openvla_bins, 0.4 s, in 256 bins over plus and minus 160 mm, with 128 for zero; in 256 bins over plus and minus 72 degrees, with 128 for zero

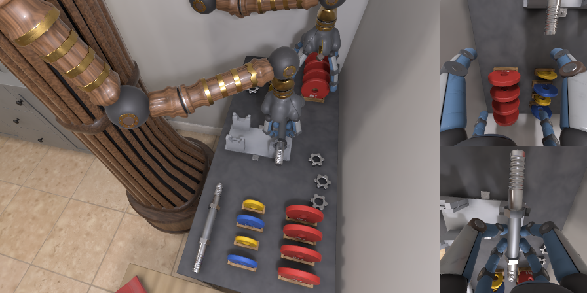R 220 -60 868, 19 56 81, 56 61 -56, 31, tips 0 -28 176, 25 4 175, 4 23 175, -25 -5 176. L 353 -290 941, 9 54 83, -86 47 -21, 195, tips 0 110 179, 110 0 179, 0 -110 179, -110 0 179. Base. Camera 1621, -9 -54 -84

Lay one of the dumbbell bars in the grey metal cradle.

129 130 131 128 129 130 21 129 129 127 128 128 128 126 127 127 128 130 127 128 128 128 128 128 128 255 128 128 128 128 128 128 128 128 128 128 128 128 128 128 128
